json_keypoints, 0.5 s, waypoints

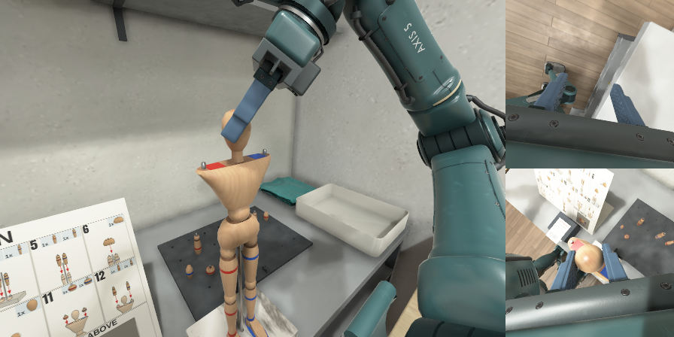R 323 -217 421, 37 43 -82, 75 -66 -1, 37. L 182 511 102, 1 0 -100, 99 10 1, 66. Base. Head -40 20. Camera 101 -60 464, 72 -60 -34, -64 -77 0
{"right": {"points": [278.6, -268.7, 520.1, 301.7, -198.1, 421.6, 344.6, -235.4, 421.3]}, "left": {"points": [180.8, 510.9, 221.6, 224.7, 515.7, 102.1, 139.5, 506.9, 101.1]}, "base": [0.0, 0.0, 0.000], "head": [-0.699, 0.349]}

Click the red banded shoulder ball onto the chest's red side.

{"right": {"points": [278.7, -268.8, 526.6, 297.7, -194.6, 428.3, 348.9, -239.1, 427.9]}, "left": {"points": [180.7, 511.0, 221.3, 224.6, 515.8, 101.8, 139.4, 506.9, 100.8]}, "head": [-0.699, 0.350]}
